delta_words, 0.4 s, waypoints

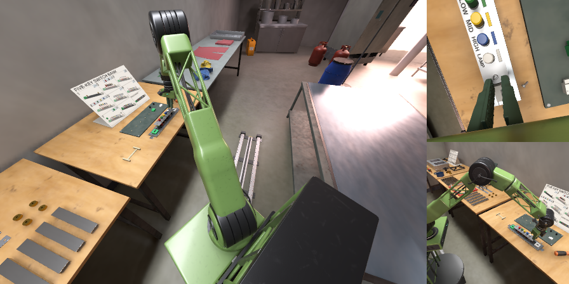R -326 623 921, -9 97 -23, -94 0 35, 14. Base. Camera 676, 0 74 68, 100 0 0

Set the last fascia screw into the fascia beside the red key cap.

R left 19 up 2 away 22 tipaway 2 cw 27 tipright 4 B500499500
